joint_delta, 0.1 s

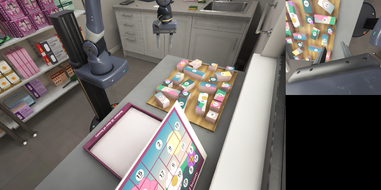R joints -16 24 78 0 79 81, 484 124 276, -1 -1 -100, -91 -42 1, 49. Torso joints 556. Base. Camera 843 -542 653, -46 55 -69, 82 56 -10

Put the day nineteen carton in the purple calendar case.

R473572478503447657500 B500500500
